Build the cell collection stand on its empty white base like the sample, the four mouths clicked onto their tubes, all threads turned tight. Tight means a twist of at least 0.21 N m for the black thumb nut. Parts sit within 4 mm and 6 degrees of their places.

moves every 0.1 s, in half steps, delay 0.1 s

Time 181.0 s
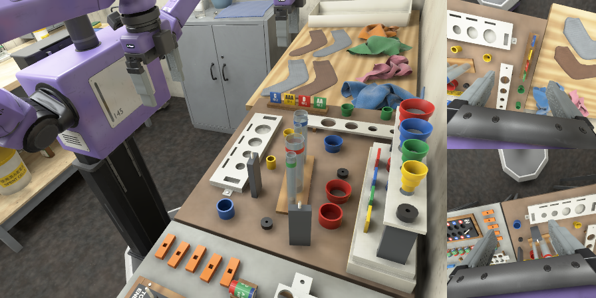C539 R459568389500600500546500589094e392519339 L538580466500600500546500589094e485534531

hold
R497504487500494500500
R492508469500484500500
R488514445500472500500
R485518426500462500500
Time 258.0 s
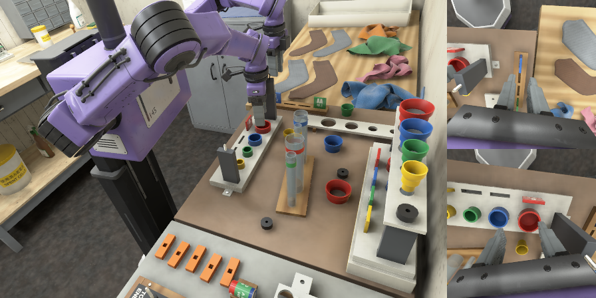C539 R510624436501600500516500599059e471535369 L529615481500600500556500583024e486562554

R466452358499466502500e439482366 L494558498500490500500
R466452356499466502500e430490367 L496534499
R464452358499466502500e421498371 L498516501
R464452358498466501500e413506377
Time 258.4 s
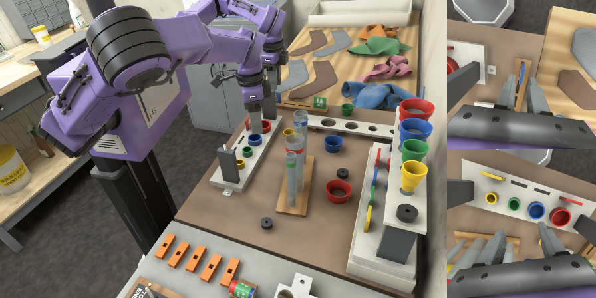C539 R505616414501600500498500600059e462531348 L527625481500600500548500588024e486565554

R464454356498466501500e405514383
R464454356498466501500e398522392
R466454356499466502500e394530401
R466454358499464502500e391536411
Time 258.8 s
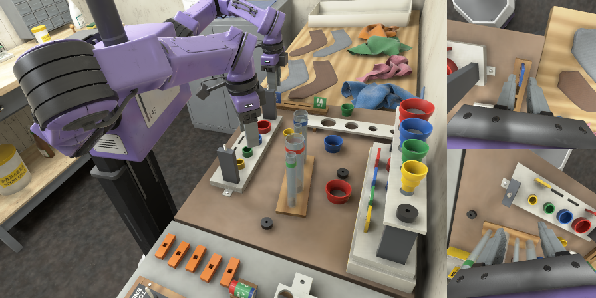C539 R499608391501600500480500598059e447532328 L527626482500600500548500588024e486566554

R466452358498464501500e391542421
R464454356498464501500e394548432
R464454356498466501500e397552443
R464454356498466501500e402552455
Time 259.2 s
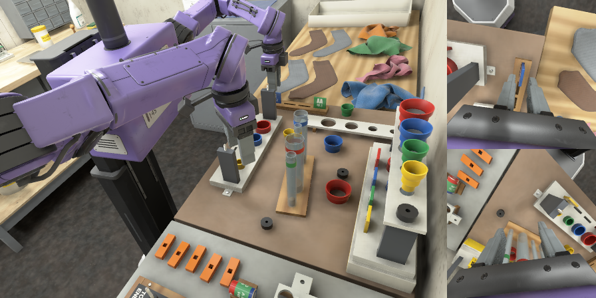C539 R494600368501600501461500592059e429539314 L527626482500600500548500588024e486566554

R466454358498466501500e410550466
R468456365498468501500e424550474
R469460376499470502500
R475468400499476502500
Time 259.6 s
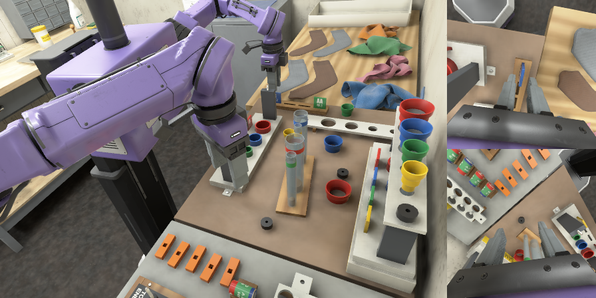C539 R489592345501600500444500583059e414548307 L527626482500600500548500588024e486566554

R482476427499482502500
R491486458
R495494480
hold
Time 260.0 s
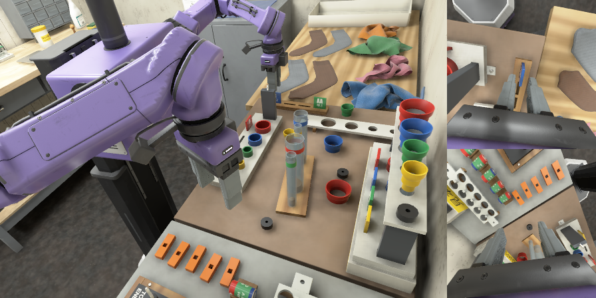C539 R485588332501600501435500576059e407552305 L527626481500600500548500588024e486566554

hold
hold
R500500500 L502524499
L502546499501502498500
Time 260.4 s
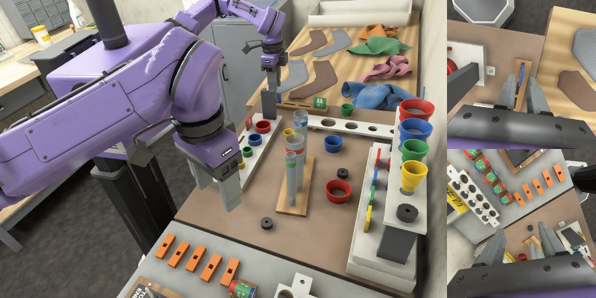C539 R485588331500600501435500576059e407553305 L527626482500600500548500588024e486566554

L502560499
L502554501
L500534500
hold
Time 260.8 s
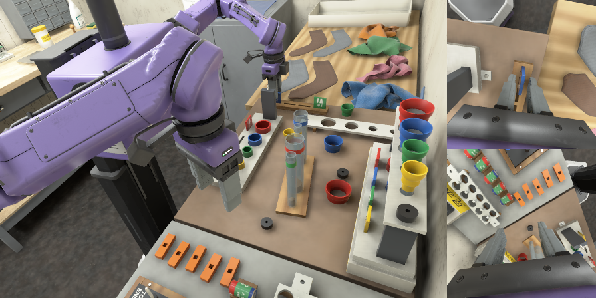C539 R485588331500600500435500576059e407553305 L528635481500600500549500587024e487566554

hold
L500502500500500500476
L500500500
hold
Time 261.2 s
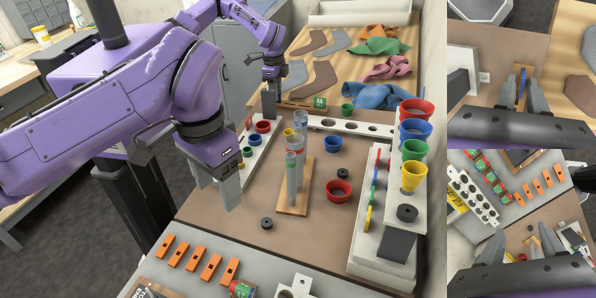C539 R485588331500600500435500576059e407553305 L528636481500600500549500587009e487566554

hold
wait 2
L500478500
L499456498500502500500
L493426488500510500500
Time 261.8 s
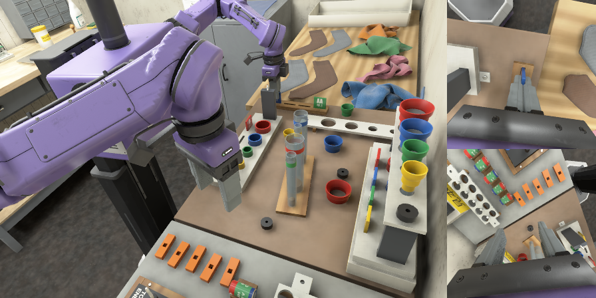C539 R485588331500600500435500576059e407553305 L528634481500600500549500587005e487566554

L485408477500520500500
L475400462500532500500
L467402452500542500500
L461408446500548500500
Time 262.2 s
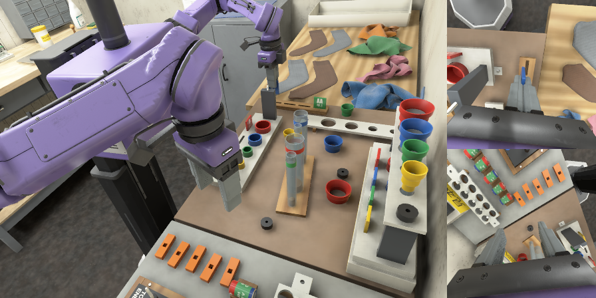C539 R485588331500600500435500576059e407553305 L525620477501600500559499581005e487562553

L459410444499550502500e517434467
L460414442499550502500e516432465
L460418442499552502500e517436461
L462436442500550500500
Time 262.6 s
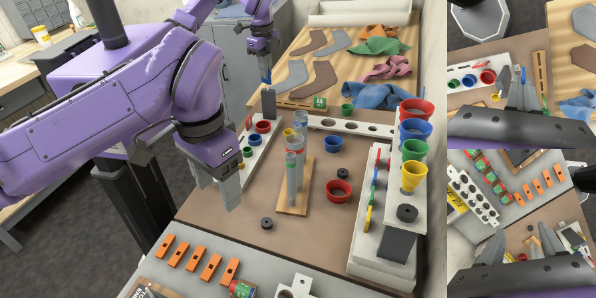C539 R485588331500600500435500576059e407553305 L519605468501600500579499561005e490551548

L461460444500550500500
L461494444500548500500
L461520444499550502500
L462538442498550501500
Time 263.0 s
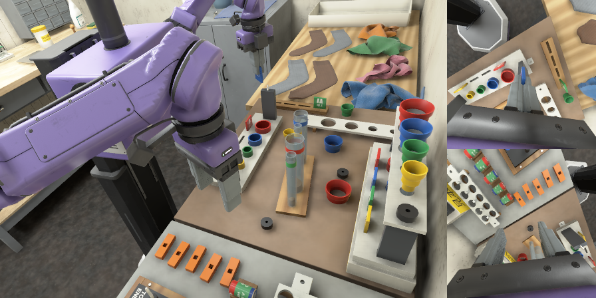C539 R485588331500600500435500576059e407552305 L512599459501600501593499537005e493542542

L462544442498552501500
L462548442498552499500e543496449
L460548442498552499500e544498443
L460550442498550499500e546500438
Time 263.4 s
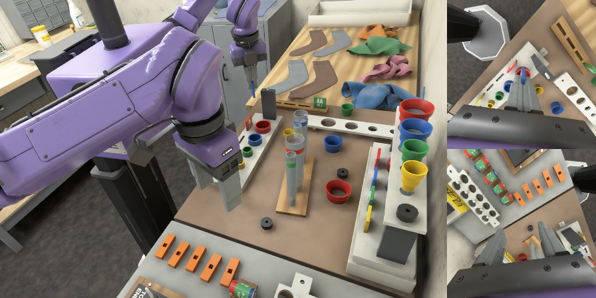C539 R485588331500600500435500576059e407552305 L506606450501600500600499508005e499539533

L460548442498550499500e545500433
L460550442498550499500e545506431
L460550442498552499500
L461552444498550499500
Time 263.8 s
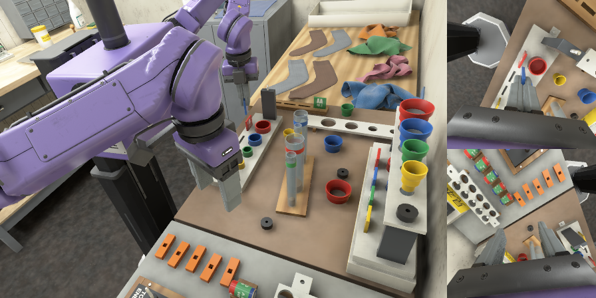C539 R485588331500600500435500576059e407552305 L499614440501600500598499480005e506538523

L465556447500546500500
L475558460499534502500
L484558475498522501500
L493552488
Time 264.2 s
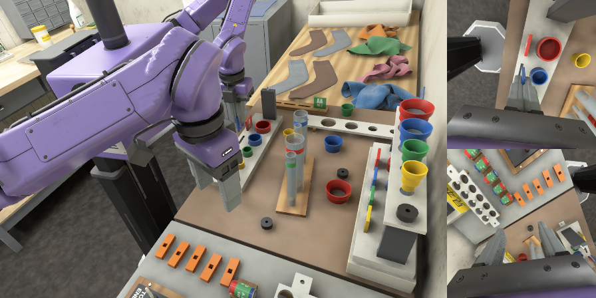C539 R485588331500600500435500576059e407553305 L494623432500600500590500457005e513540510

L497544497498504499500e514522485
Le510518492
L500514500
hold
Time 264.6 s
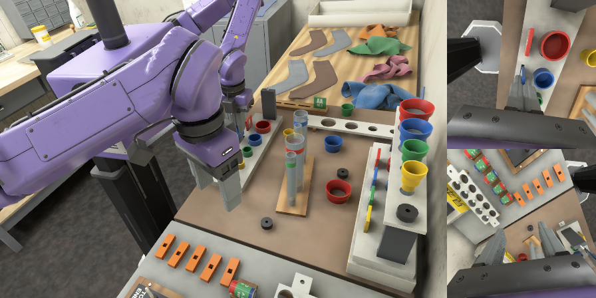C539 R485588331500600500435500576059e407553305 L493630431500600499589500454005e515544507

hold
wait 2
L499502502
L499506502501500498500
L499510502
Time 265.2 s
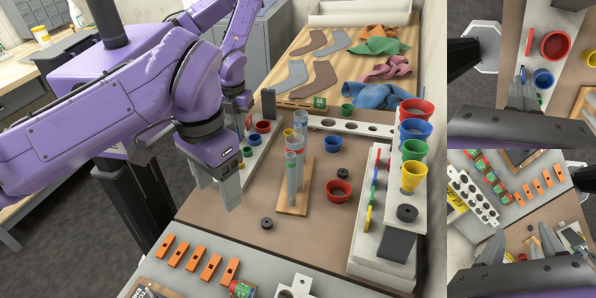C539 R485588331500600500435500576059e407553305 L493630431500600499589499454005e516545507

L500512500
L500512500
L500512500
L500514500
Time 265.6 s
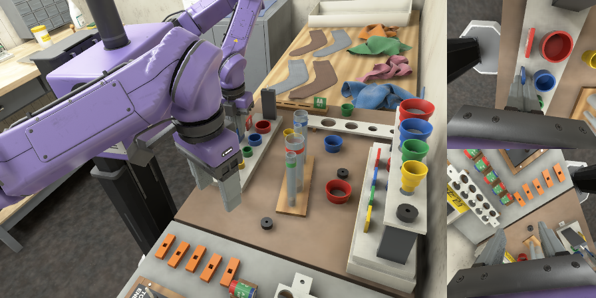C539 R485588331500600500435500576059e407552305 L493632431501600499589499454005e516545506

L500514500
L500514500
L500512500
hold
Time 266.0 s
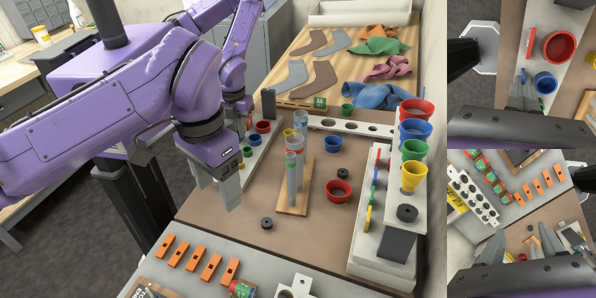C539 R485588331500600500435500576059e407552305 L493635431501600500589499454005e517546505

hold
hold
hold
L500500500500500500511
hold
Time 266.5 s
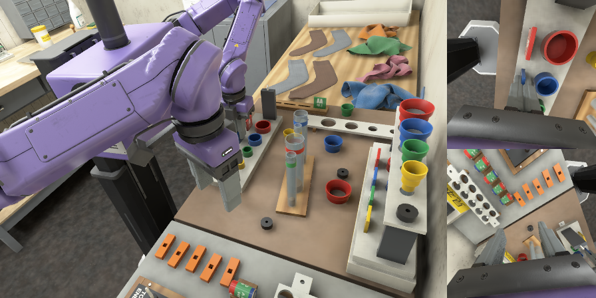C539 R485588331500600500435500576059e407552305 L493635431501600499589499454005e517547505

hold
hold
L499482502
L499450502
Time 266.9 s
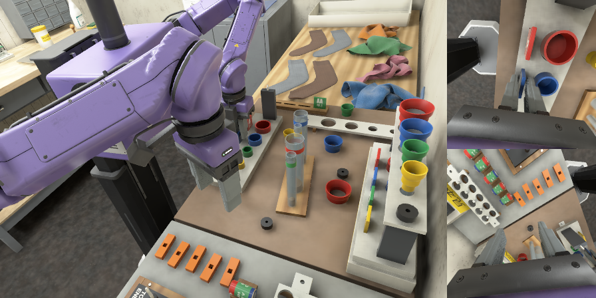C539 R485588331500600500435500576059e407552305 L493635431501600499589499454016e517547505

L509426505500494500500e478468529
L522416510500484500500e473468540
L542428520502472501500
L561442529502460501500
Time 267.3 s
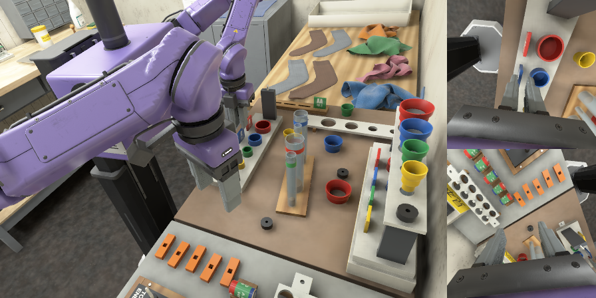C539 R485588331500600501435500576059e407553305 L495624432501600499591499459016e514542509

L574456534501454502508
L579462536500450500500
L581464536500448500500
L581464538500446500500e478500542
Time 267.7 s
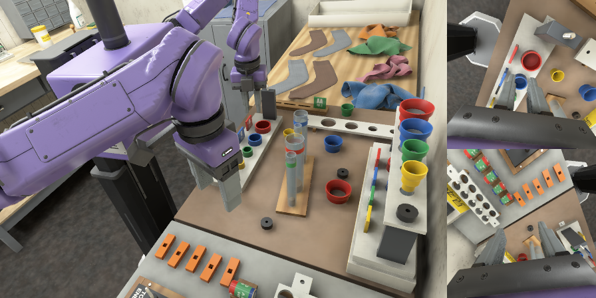C539 R485588331500600500435500576059e407553305 L507617438500600500599500483024e509540518

L581466538500446500500e482502537
L581468538500448500500e483502531
L583472539501448498500e486500523
L581480538502448501500
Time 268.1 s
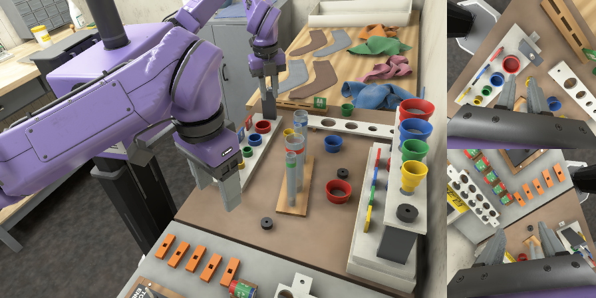C539 R485588331500600500435500576059e407552305 L520611444500600500599500513024e506540524

L581492536502448501500
L581504536500448500500
L581516536501446498500
L581522538501446498500
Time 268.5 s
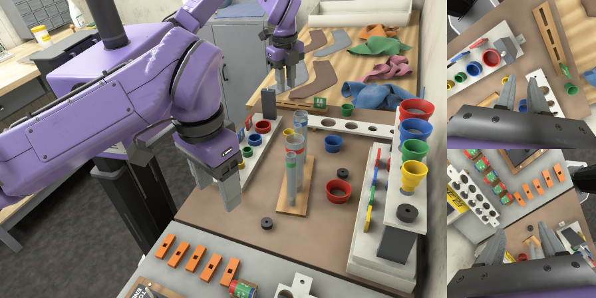C539 R485588331500600500435500576059e407552305 L533610450500600500591500541024e505540527

L581524538501446498500e508514500
L581524538500448500500
L581526538500448500500
L581526538500448500500
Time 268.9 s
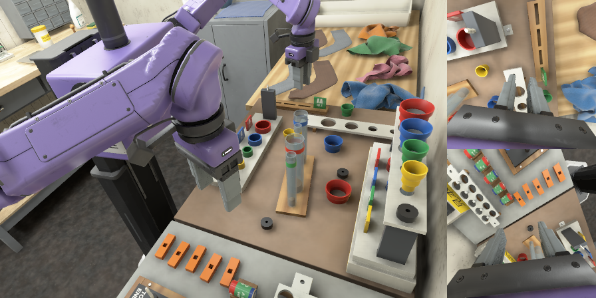C539 R485588331500600500435500576059e407552305 L547614456500600500574500567024e506542527

L578530535501450498500
L568540531501456498500
L550548522501468498500
L529552514e514524493
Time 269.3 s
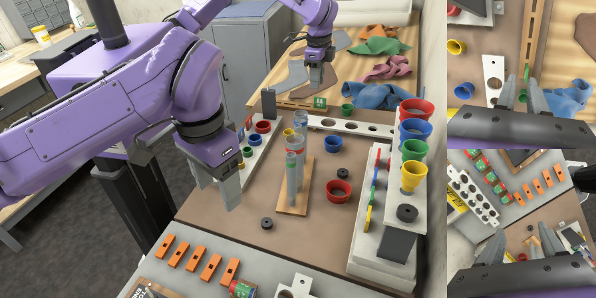C539 R485588331500600500435500576059e407552305 L559619461499600500554500584024e508543525

L514544508500492500500
L503528503
hold
hold
